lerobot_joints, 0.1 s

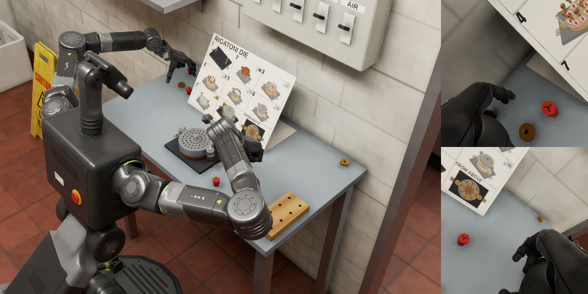R joints 141 70 -115 136 75 -78 72, 418 -260 132, 0 0 -100, 100 -10 0, 29, tips 15 16 124, 15 77 125, 6 43 74, -10 40 66, -21 39 59. L joints 116 53 -115 77 99 -44 7, 646 345 56, 0 0 -100, -96 27 0, 96, tips 15 12 123, 24 -106 124, 7 -107 125, -10 -40 66, -21 -39 60. Torso joints 186. Base. Camera -430 -1054 1245, 51 54 -67, 73 -68 0
{"right_j1.pos": 140.9, "right_j2.pos": 70.2, "right_j3.pos": -115.1, "right_j4.pos": 136.0, "right_j5.pos": 74.7, "right_j6.pos": -77.9, "right_j7.pos": 72.1, "right_grip.pos": 30, "right_thumb_x.pos": 15.4, "right_thumb_y.pos": 16.3, "right_thumb_z.pos": 124.0, "right_index_x.pos": 15.0, "right_index_y.pos": 77.5, "right_index_z.pos": 125.0, "right_middle_x.pos": 5.8, "right_middle_y.pos": 43.4, "right_middle_z.pos": 74.3, "right_ring_x.pos": -9.8, "right_ring_y.pos": 39.9, "right_ring_z.pos": 65.6, "right_little_x.pos": -21.1, "right_little_y.pos": 39.1, "right_little_z.pos": 59.5, "left_j1.pos": 116.5, "left_j2.pos": 53.0, "left_j3.pos": -115.5, "left_j4.pos": 76.8, "left_j5.pos": 98.7, "left_j6.pos": -44.5, "left_j7.pos": 7.1, "left_grip.pos": 100, "left_thumb_x.pos": 15.2, "left_thumb_y.pos": 12.1, "left_thumb_z.pos": 123.1, "left_index_x.pos": 23.5, "left_index_y.pos": -105.7, "left_index_z.pos": 124.3, "left_middle_x.pos": 6.7, "left_middle_y.pos": -106.9, "left_middle_z.pos": 124.8, "left_ring_x.pos": -10.0, "left_ring_y.pos": -40.5, "left_ring_z.pos": 66.2, "left_little_x.pos": -21.4, "left_little_y.pos": -38.6, "left_little_z.pos": 60.1, "t1.pos": 186.1, "forward.pos": 0.0, "left.pos": 0.0, "turn_left.pos": 0.0}

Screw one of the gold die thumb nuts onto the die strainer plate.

{"right_j1.pos": 140.9, "right_j2.pos": 70.2, "right_j3.pos": -115.1, "right_j4.pos": 136.0, "right_j5.pos": 74.7, "right_j6.pos": -77.9, "right_j7.pos": 72.1, "right_grip.pos": 57, "right_thumb_x.pos": 14.8, "right_thumb_y.pos": -2.5, "right_thumb_z.pos": 125.1, "right_index_x.pos": 18.0, "right_index_y.pos": 97.0, "right_index_z.pos": 126.1, "right_middle_x.pos": 4.8, "right_middle_y.pos": 59.4, "right_middle_z.pos": 109.8, "right_ring_x.pos": -9.8, "right_ring_y.pos": 39.9, "right_ring_z.pos": 65.8, "right_little_x.pos": -21.6, "right_little_y.pos": 39.3, "right_little_z.pos": 58.6, "left_j1.pos": 116.5, "left_j2.pos": 53.0, "left_j3.pos": -115.5, "left_j4.pos": 76.8, "left_j5.pos": 98.7, "left_j6.pos": -44.5, "left_j7.pos": 7.1, "left_grip.pos": 100, "left_thumb_x.pos": 16.1, "left_thumb_y.pos": 11.9, "left_thumb_z.pos": 123.0, "left_index_x.pos": 23.6, "left_index_y.pos": -105.6, "left_index_z.pos": 124.3, "left_middle_x.pos": 6.0, "left_middle_y.pos": -107.5, "left_middle_z.pos": 124.5, "left_ring_x.pos": -10.1, "left_ring_y.pos": -40.5, "left_ring_z.pos": 66.1, "left_little_x.pos": -21.2, "left_little_y.pos": -38.6, "left_little_z.pos": 59.9, "t1.pos": 186.1, "forward.pos": -0.1, "left.pos": 0.0, "turn_left.pos": 0.0}
